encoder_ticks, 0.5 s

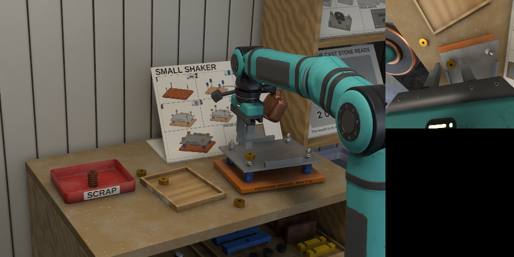R joints 26 3 96 0 81 89, 633 -271 145, 0 0 -100, 91 -42 0, 43. Camera -315 905 762, 65 -67 -36, -71 -71 3
2346,2084,3136,2053,2967,3058,43

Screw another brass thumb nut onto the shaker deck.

2305,2045,3217,2052,2926,2299,43
